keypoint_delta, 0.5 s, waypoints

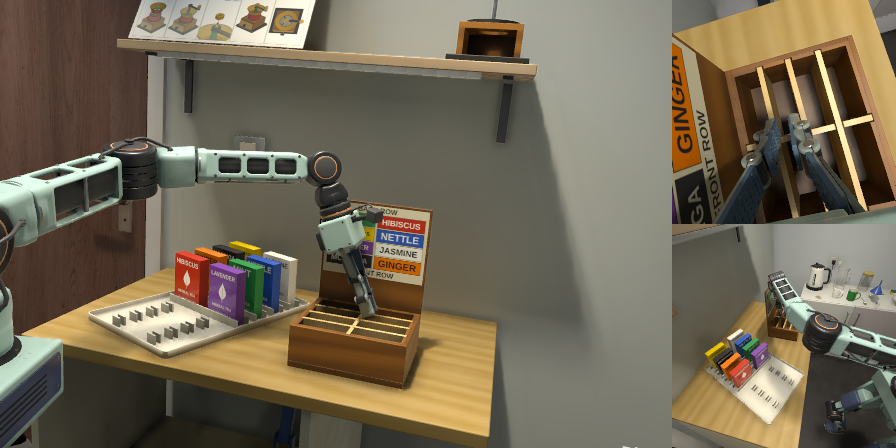R 93 395 1123, 39 91 -12, -28 -1 -96, 14. Base. Camera 503, 2 21 98, 100 -8 0

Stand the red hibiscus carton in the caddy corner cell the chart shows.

R500478500500501500500501500 B500500500
